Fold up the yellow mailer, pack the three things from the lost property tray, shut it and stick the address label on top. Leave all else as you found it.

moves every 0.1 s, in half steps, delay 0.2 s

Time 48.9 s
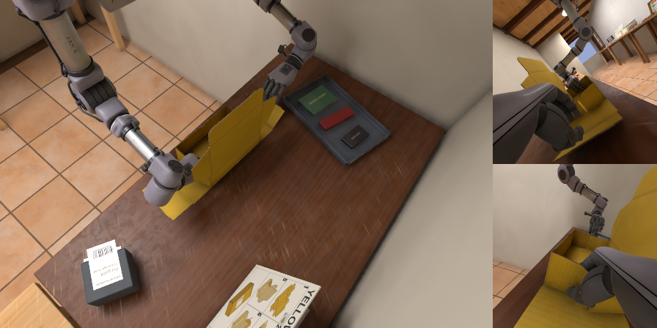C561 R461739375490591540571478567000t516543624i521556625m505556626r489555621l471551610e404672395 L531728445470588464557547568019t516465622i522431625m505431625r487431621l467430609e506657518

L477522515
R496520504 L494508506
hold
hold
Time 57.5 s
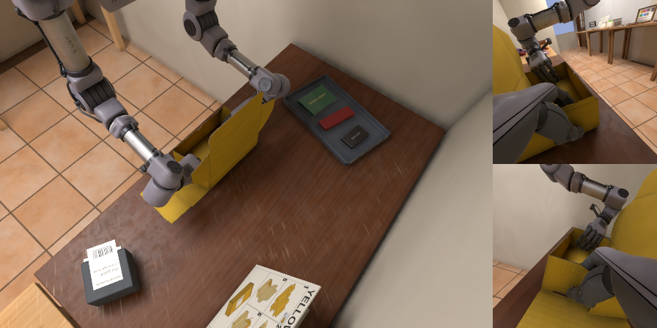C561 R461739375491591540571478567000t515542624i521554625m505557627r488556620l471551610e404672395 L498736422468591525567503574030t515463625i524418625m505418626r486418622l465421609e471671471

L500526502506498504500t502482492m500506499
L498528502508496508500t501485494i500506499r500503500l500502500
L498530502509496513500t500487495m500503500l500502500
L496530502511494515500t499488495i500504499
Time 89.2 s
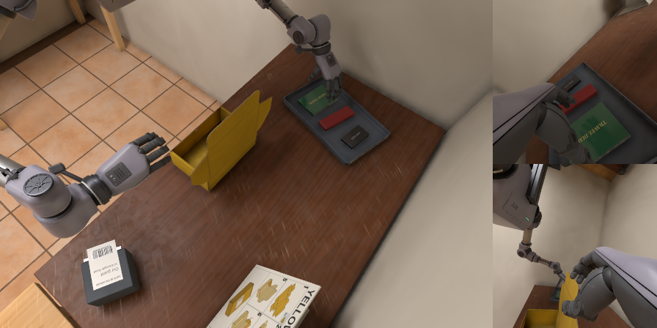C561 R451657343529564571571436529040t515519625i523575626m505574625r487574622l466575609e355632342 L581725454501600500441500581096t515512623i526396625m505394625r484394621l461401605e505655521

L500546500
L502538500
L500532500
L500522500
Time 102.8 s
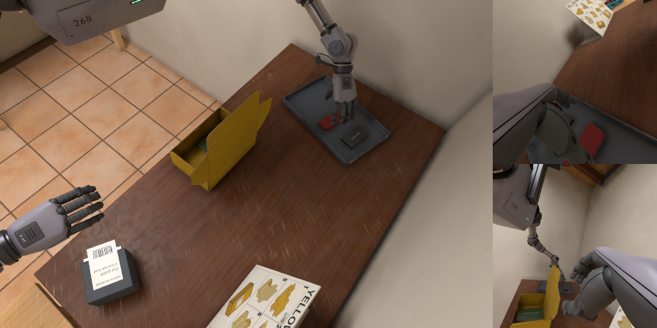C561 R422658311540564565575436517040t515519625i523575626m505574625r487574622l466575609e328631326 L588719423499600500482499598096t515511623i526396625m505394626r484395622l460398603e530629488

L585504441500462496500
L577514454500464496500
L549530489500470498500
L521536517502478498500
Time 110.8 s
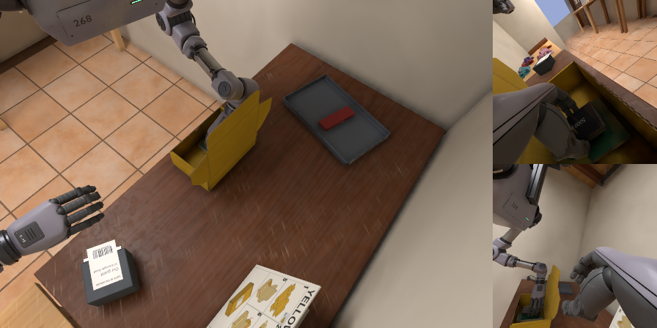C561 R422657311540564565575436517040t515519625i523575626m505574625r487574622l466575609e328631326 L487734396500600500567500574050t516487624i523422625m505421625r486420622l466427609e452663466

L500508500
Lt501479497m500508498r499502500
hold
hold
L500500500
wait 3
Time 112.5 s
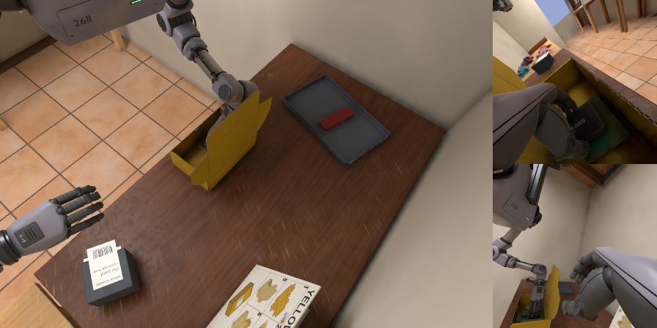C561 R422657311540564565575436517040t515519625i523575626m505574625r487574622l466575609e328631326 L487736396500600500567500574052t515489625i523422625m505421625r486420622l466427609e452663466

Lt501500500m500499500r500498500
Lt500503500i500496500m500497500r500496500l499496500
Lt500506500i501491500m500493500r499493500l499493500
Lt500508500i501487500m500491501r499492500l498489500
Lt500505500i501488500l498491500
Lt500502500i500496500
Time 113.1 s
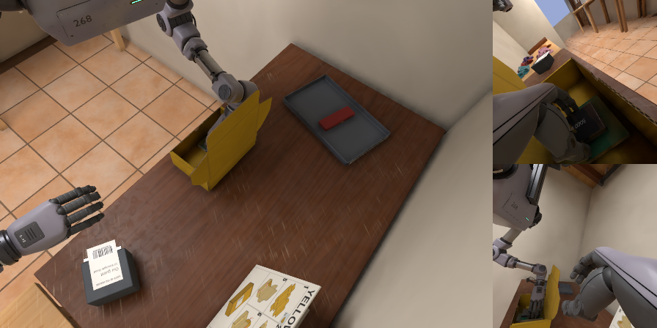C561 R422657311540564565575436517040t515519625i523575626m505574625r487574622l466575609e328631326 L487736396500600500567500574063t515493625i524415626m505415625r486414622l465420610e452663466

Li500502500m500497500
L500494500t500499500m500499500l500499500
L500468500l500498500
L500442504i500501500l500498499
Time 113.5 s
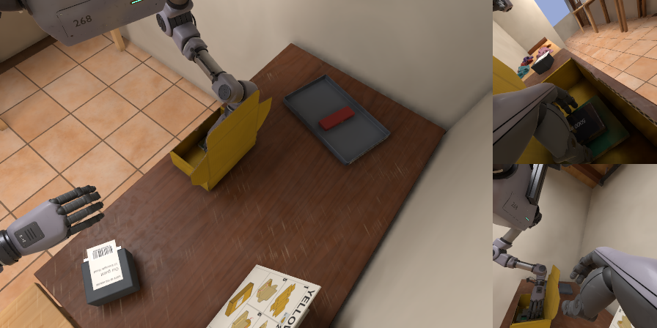C561 R422657311540564565575436517040t515519625i523575626m505574625r487574622l466575609e328631326 L487736396500600500567500574072t515497625i525409626m505410626r485410622l464413609e452663466

L501424512502500502500
L507422526506500504500m500501500
L523446555513500511500
L535472582521500517500l499496499
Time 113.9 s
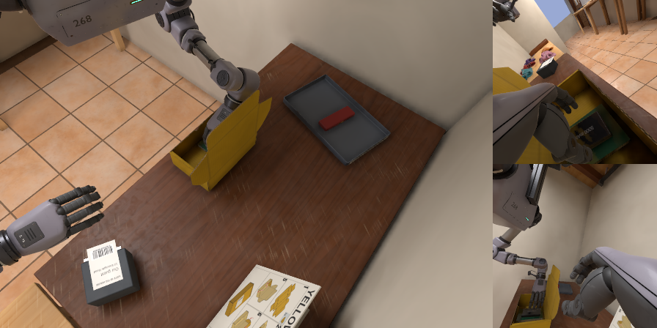C561 R422657310540564565575436517040t515519625i523575626m505574625r487574622l466575609e328631326 L487723398499600501567500574071t515496625i524410626m505410626r485410622l464414610e451662469

L547482597523500517500
L549484593521500517500
L555486589519500515500
L563488586517498511500
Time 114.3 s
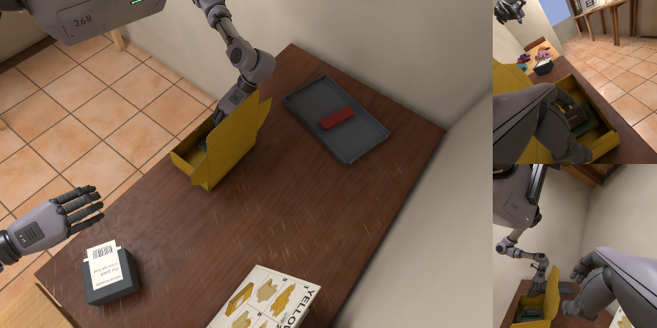C561 R422657311540564565575436517040t515519625i523575626m505574625r487574622l466575609e328631326 L494716416489598516567496574071t515496625i524410626m505410626r485410622l463411609e474654489

L570490576516494507500
L578494566514488505500
L589498551512482499500
L600502536510478493500
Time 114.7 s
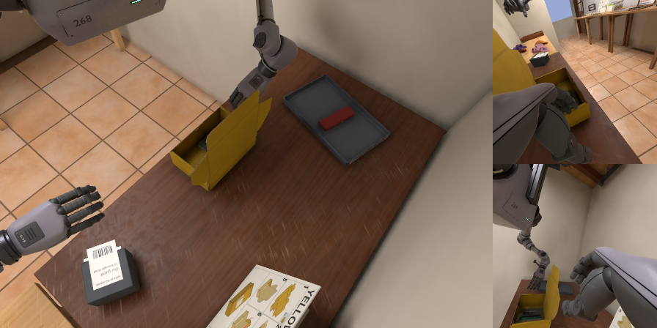C561 R422657311540564565575436516040t515519625i523575626m505574625r487574622l466575609e328631326 L508713434481594528565491575071t515496625i524410626m505410626r485410622l463410609e512627503

L603506518509474488500
L604510504507470486500
L593512493503468484500
L589512487501468482500
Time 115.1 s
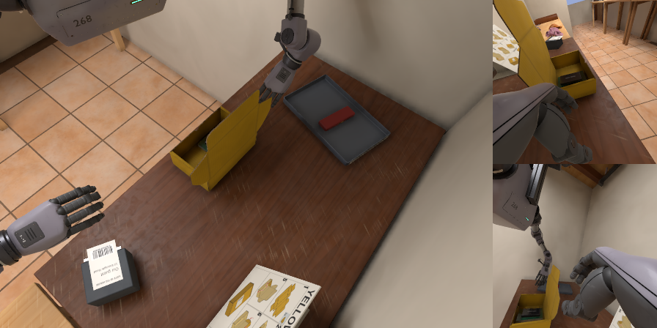C561 R423657310540564565575436516040t515519625i523575626m505574625r487574622l466575609e328631326 L530714441481593531549482585071t515496625i524410626m505410626r485410622l463410609e537603495

L583512485499468482500
L577514482497468484500
L573514482497468484500
L571514482495468484500
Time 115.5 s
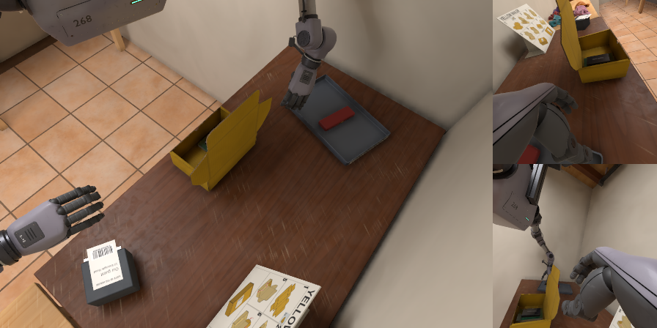C561 R422657311540564565575436517040t515519625i523575626m505574625r487574622l466575609e328631326 L550716438485595527524477594071t515496625i524410626m505410626r485410622l463410609e537605494

L571514484493468484500
L569514484493468484500
L569514486491468485500
L569514488491468485500
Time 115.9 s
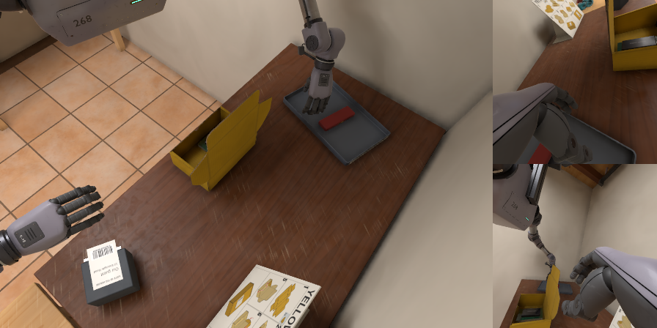C561 R422657311540564565575436517040t515519625i523575626m505574625r487574622l466575609e328631326 L566719434489597520497480598071t515496625i524410626m505410626r485410622l463410609e532615495

L568514494491468487500
L568514496489468487500
L570512500487466489500
L568512504487468489500
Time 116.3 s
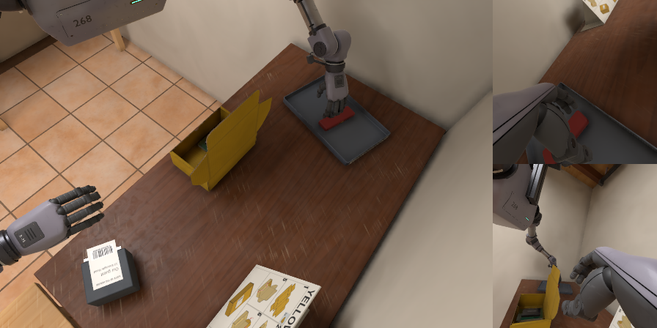C561 R422657311540564565575436517040t515519625i523575626m505574625r487574622l466575609e328631326 L582722431494599511471488595071t515496625i524410626m505410626r485410622l463410609e528625493

L556514507488474491500
L538514506492480496500
L518508503
L504502500500496498500
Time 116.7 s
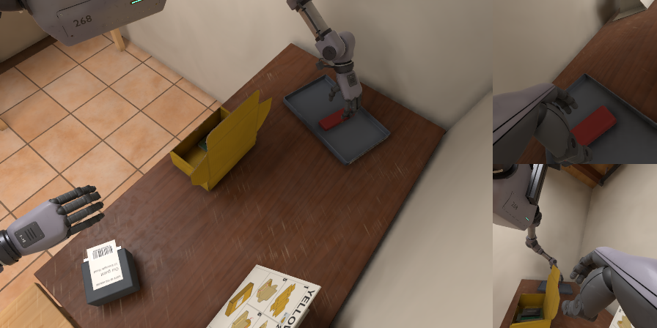C561 R422657311540564565575436517040t515519625i523575626m505574625r487574622l466575609e328631326 L596725432499600501450499587071t515496625i524410626m505410626r485410622l463410609e526632489

hold
hold
L498520500500504498500
L496538500500506498500
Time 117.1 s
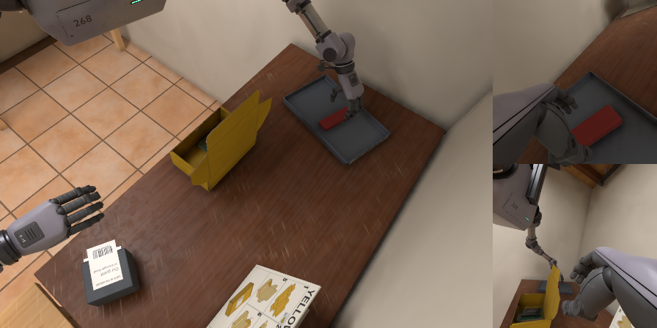C561 R422657311540564565575436517040t515519625i523575626m505574625r487574622l466575609e328631326 L597725432500600500447500585071t515496625i524410626m505410626r485410622l463410609e526634488

L494546498
L500542498500502500500
L500540498
L500532498500500500500
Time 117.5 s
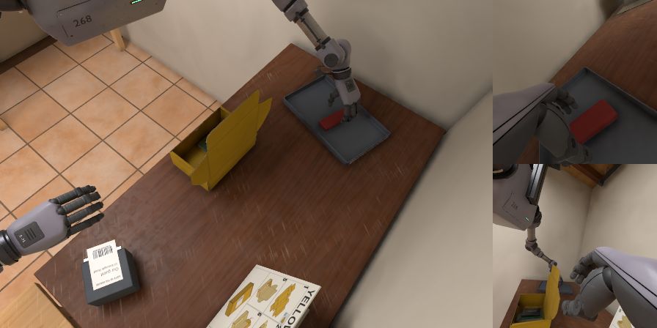C561 R422657311540564565575436517040t515519625i523575626m505574625r487574622l466575609e328631326 L597733432501600500449500586071t515496625i524410626m505410626r485410622l463410609e524640483

L500524500
L500514502
L500506502
L500506502
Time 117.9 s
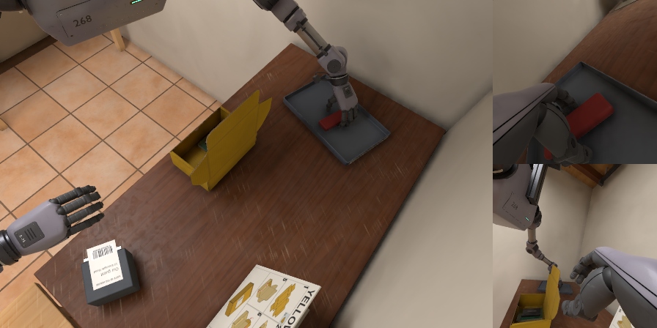C561 R422657310540564565575436517040t515519625i523575626m505574625r487574622l466575609e328631326 L597740432501600500450501586071t515496625i524410626m505410626r485410622l463410609e523645477

Lm500499500
hold
hold
Lt500497500i500503500m500504500r500503500l501503501
Lt500494500i499506500m500507500r501506500l501506501
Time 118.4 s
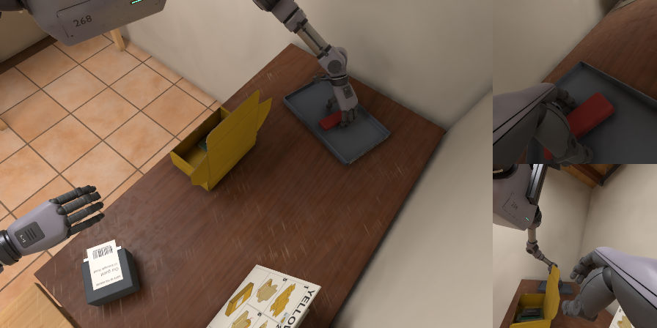C561 R422658310540564565575436517040t515519625i523575626m505574625r487574622l466575609e328631326 L597740432501600500450500586071t515497624i524410626m505411625r485410622l463410609e523645476

Lt500490500i499510500m500511500r501509500l502509500
Lt499488500i499511500m500512500r501511500l502510500
Lt499488500i499512500m500511500r501511500l502509499
Lt500489500i499511500m500505500r500505500l501504500
Lt500489500i500505500m500504500r500505500l501504500
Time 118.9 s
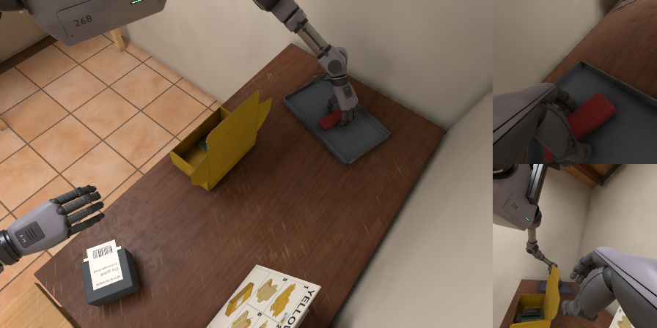C561 R423658311540564565575436517040t515519625i523575626m505574625r487574622l466575609e328632326 L597740432501600500450500586055t515491624i524419626m505422625r486420622l465421610e523645476

Lt501496500i500505500r500503500
Lt501494499i500504499r501506500l501505500
L496506500t501486498i499508499m500504499
Lt502478496i499511498m500505499
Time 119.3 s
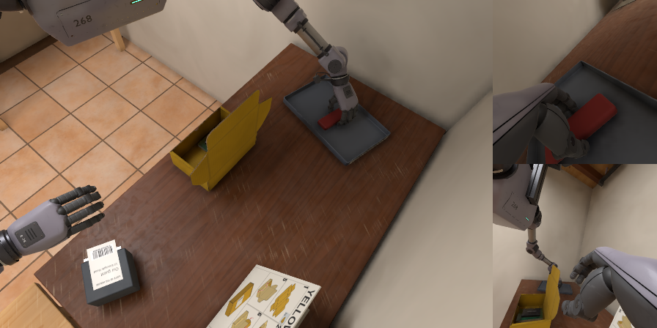C561 R423658311540564565575436517040t515519625i523575626m505574625r487574622l466575609e328631326 L597740432501600500450500586046t515486625i523424626m505426625r487427622l466426610e523645476

Lr500504499
L496498500t502477496i499512498m500508499l501503500
L496486500i499513498m500508498r500505499
L500456502t501478496
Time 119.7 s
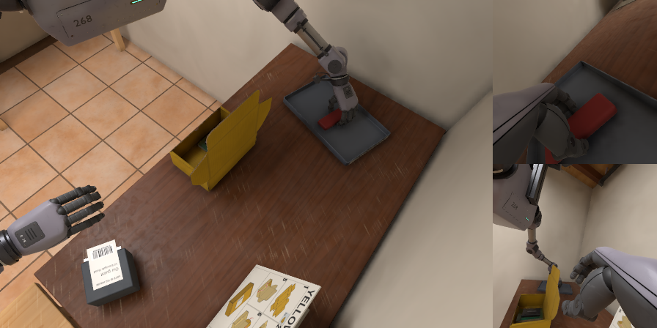C561 R423657311540564565575436517040t515519625i523575626m505574625r487574622l466575609e328631326 L597740432501600500450500586043t515484624i523425625m505427625r487429622l467430609e523645476

L504420504
L502422500
L498464498
hold
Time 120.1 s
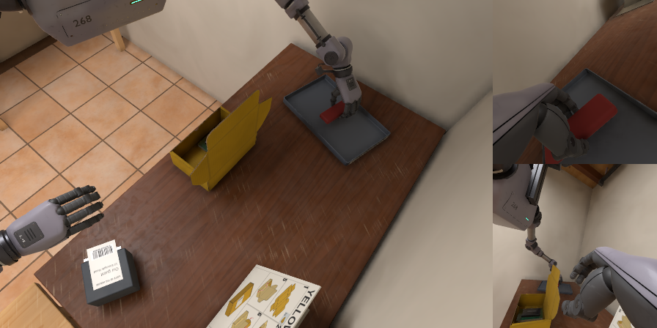C561 R422657311540564565575436516040t515519625i523575626m505574625r487574622l466575609e328631326 L597728433501600500450500586043t515485624i523426626m505428625r487429622l468432609e525638485

L498500498
hold
hold
B497497500
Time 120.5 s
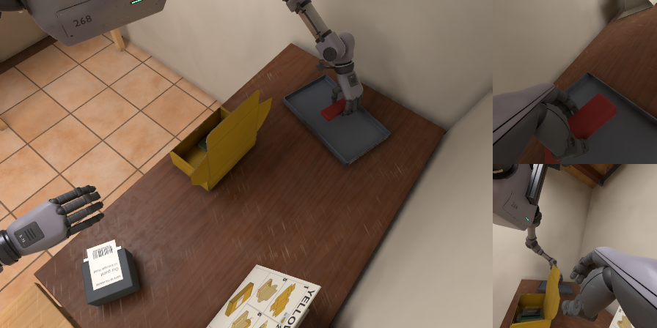C561 R422657311540564565575436517040t515519625i523575626m505574625r487574622l466575609e328631326 L597725432501600500450500586043t515485624i523426626m505428625r487429622l468432609e526633488

B487489500
B475480501
B467473501
B466472501
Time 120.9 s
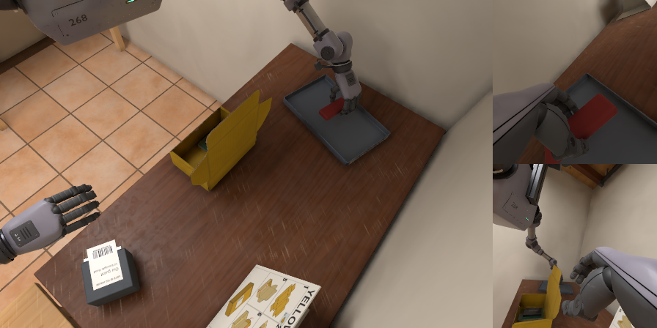C561 R418657311540564565575436517040t515519625i523575626m505574625r487574622l466575609e325632327 L593725433501600500450500586043t515485624i523426626m505428625r487429622l468432609e523633488

L500500500 B471477500
B482486500
hold
hold
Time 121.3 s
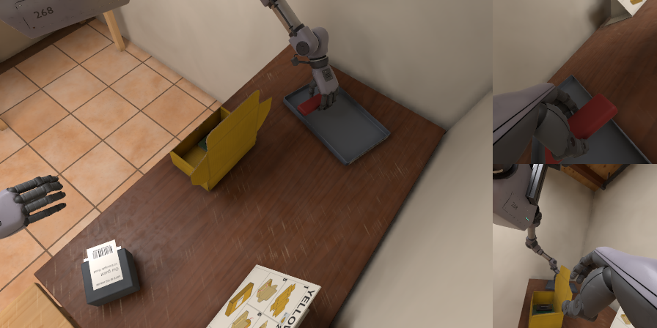C561 R401657316540564565575436517040t515519625i523575626m505574625r487574622l466575609e308631331 L574726438500600500449500586043t515485624i523426626m505428625r487429622l468432609e506633493

hold
hold
hold
hold
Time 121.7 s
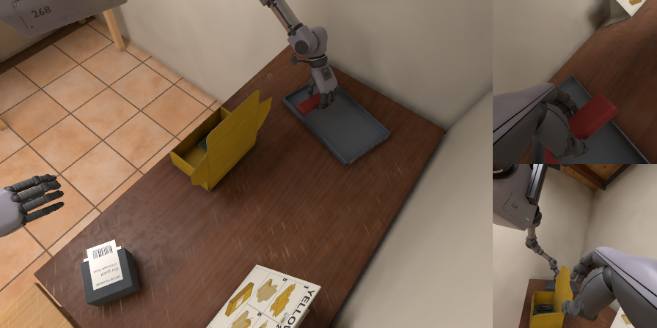C561 R401657316540564565575436517040t515519625i523575626m505574625r487574622l466575609e306631332 L575725438501600500449500586043t515485624i523426626m505428625r487429622l468432609e504633494

hold
L478494505510504503500
L455486510520510505500
L433484510526514505500
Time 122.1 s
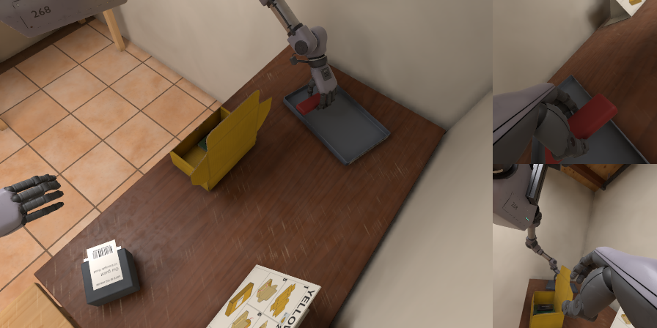C561 R401657316540564565575436517040t515519625i523575626m505574625r487574622l466575609e306631332 L574725438500600501450499586043t515485624i523426626m505428625r487429622l468432609e504633494

L422486506528514508500
L410486501528514510500
L404484497526514509500
L404484493522512507500
